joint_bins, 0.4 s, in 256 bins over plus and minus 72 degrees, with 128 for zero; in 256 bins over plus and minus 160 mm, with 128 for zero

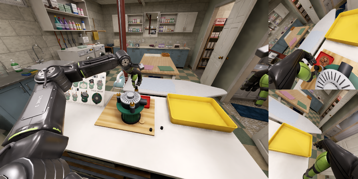R joints 118 44 -93 84 -96 82 -138, 578 -238 1209, -1 0 -100, 100 -4 -1, 96, tips 15 -12 123, 21 106 124, 4 106 125, -13 107 122, -28 104 102. L joints 110 53 -98 90 84 -66 30, 580 277 1113, -1 1 -100, -99 16 1, 23, tips 15 -28 124, 24 -66 125, 7 -66 125, -10 -40 66, -21 -39 59. Torso joints 434. Base. Camera 103 42 1424, 74 39 -55, 47 -88 0

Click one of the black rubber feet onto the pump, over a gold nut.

128 128 128 128 128 128 128 255 128 128 128 128 128 128 128 128 128 128 128 128 128 128 128 128 127 129 127 129 127 127 23 128 125 128 128 133 128 128 133 128 128 128 128 128 128 128 128 128 128 128
